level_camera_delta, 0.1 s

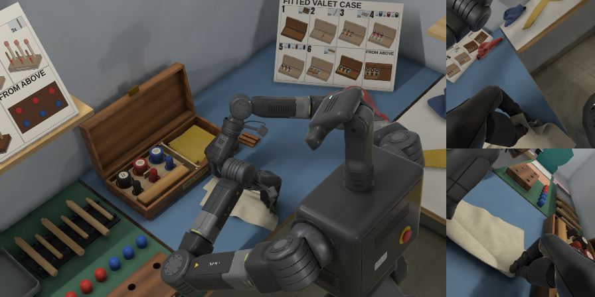R -67 1469 1420, 1 100 0, -68 0 -73, 0, tips 14 49 124, 26 47 125, 7 51 128, -10 43 56, -22 41 51. L 69 1468 1295, 3 100 -3, -68 0 -73, 0, tips 13 -40 124, 25 -47 124, 7 -49 127, -10 -43 56, -22 -41 51. Base. Camera 1496, -3 69 72, 100 5 0

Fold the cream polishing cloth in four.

R500500500500500500501t504520490i495491495m498488492r500500501l501499501 L500500500t504478490i496507496m498511492r500500500l500500500 B500500500
